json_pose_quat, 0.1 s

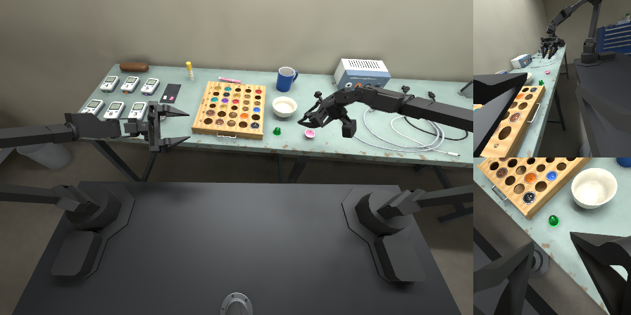R 357 -235 997, 36 45 -82, 78 -63 0, 49. L 257 161 1060, 16 -98 -11, -89 -9 -45, 66. Camera -137 1 1493, 55 1 -84, 1 -100 0
{"right": {"position": [0.357, -0.235, 0.997], "rotation": [0.129, -0.860, -0.412, -0.272], "gripper": 0.049}, "left": {"position": [0.257, 0.161, 1.060], "rotation": [0.303, 0.441, -0.602, 0.592], "gripper": 0.066}}

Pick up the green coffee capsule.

{"right": {"position": [0.377, -0.211, 0.982], "rotation": [0.102, -0.876, -0.421, -0.211]}}
